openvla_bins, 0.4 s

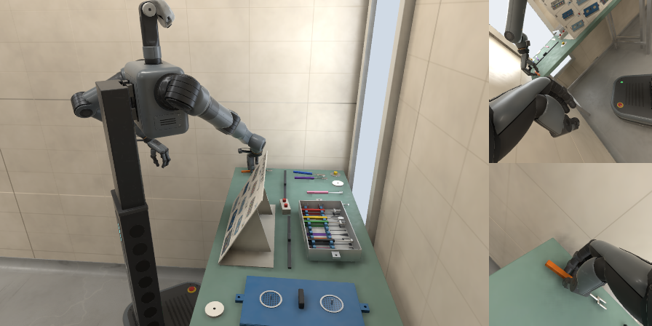R 37 35 1880, 0 92 40, -11 -40 91, 7, tips 17 36 123, 25 59 124, 6 59 124, -13 40 64. L -447 8 1838, 1 91 41, -95 -11 28, 19, tips 17 -29 123, 25 -65 124, 6 -64 124, -13 -40 67. Base. Camera 810, -1 -91 -40

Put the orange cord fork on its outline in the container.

128 115 122 128 128 128 0 128 128 128 128 128 128 128 128 128 128 128 125 128 128 128 128 128 128 51 128 128 128 128 128 128 128 128 128 128 128 128 128 128 128
